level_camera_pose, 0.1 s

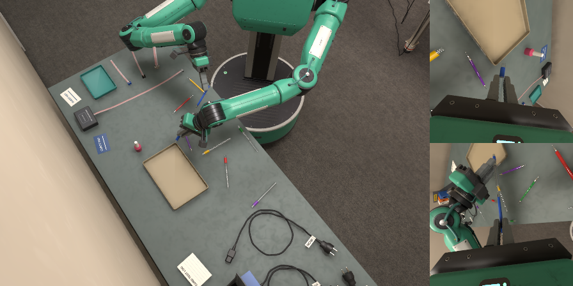R -38 1274 858, 18 74 -65, -22 67 71, 6. L -130 1386 715, -60 80 5, -79 -60 12, 10. Camera 1472, 0 90 44, 100 0 0
R491819465518574435478567571006 L468846429440580505421440512010

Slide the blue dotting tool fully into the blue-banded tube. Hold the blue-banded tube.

R491819465518574435478567571000 L468846429440580505421440512008
